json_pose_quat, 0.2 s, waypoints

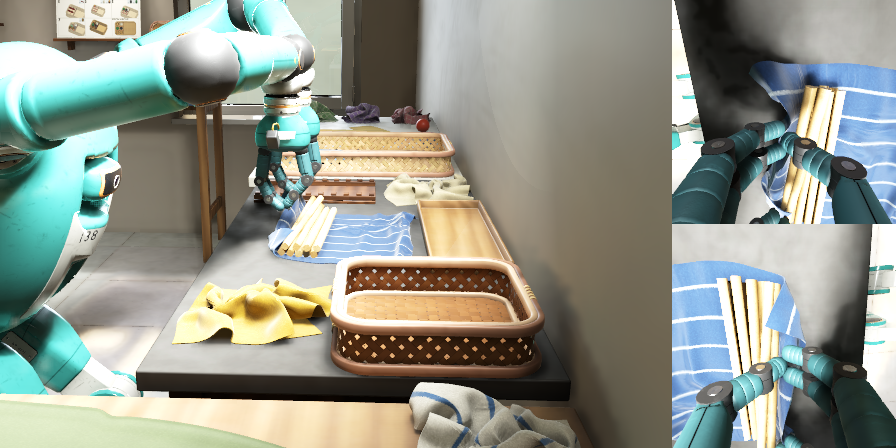R 469 -20 73, 1 -1 -100, -100 6 -1, 0, tips 0 -6 143, 12 6 146, -12 6 146. L 477 92 73, 0 0 -100, 100 -7 0, 0, tips 0 6 146, 12 -7 147, -12 -5 147. Base. Camera 609 -1269 391, -4 96 -27, 100 4 0
{"right": {"position": [0.469, -0.020, 0.073], "rotation": [0.001, 0.686, -0.727, 0.006], "gripper": 0.000, "thumb": [0.000, -0.006, 0.143], "index": [0.012, 0.006, 0.146], "middle": [-0.012, 0.006, 0.146]}, "left": {"position": [0.477, 0.092, 0.073], "rotation": [0.002, 0.730, 0.684, -0.001], "gripper": 0.000, "thumb": [0.000, 0.006, 0.146], "index": [0.012, -0.007, 0.147], "middle": [-0.012, -0.005, 0.147]}, "base": [0.000, 0.000, 0.000]}

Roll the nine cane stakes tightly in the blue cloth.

{"right": {"position": [0.470, -0.020, 0.073], "thumb": [0.000, 0.007, 0.137], "index": [0.012, -0.005, 0.141], "middle": [-0.012, -0.004, 0.141]}, "left": {"position": [0.478, 0.092, 0.074], "thumb": [0.000, -0.013, 0.136], "index": [0.012, 0.007, 0.140], "middle": [-0.012, 0.008, 0.140]}}
